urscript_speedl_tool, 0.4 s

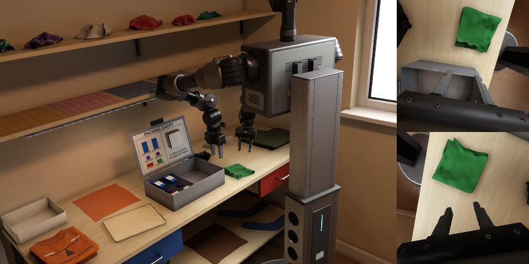R 197 868 1911, -12 99 -10, -95 -8 29, 47. L 41 821 1767, 7 100 4, 64 -2 -77, 46. Base. Camera 1746, -3 36 93, 100 7 0

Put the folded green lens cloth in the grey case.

speedl(in_tool([0.003, 0.017, 0.000, -0.01, 0.09, 0.70]), a=5) # right
rq_move(147) # right
speedl(in_tool([0.082, -0.030, 0.035, -0.01, 0.11, 0.00]), a=5) # left
rq_move(148) # left
set_base([0.000, 0.000, 0.000])
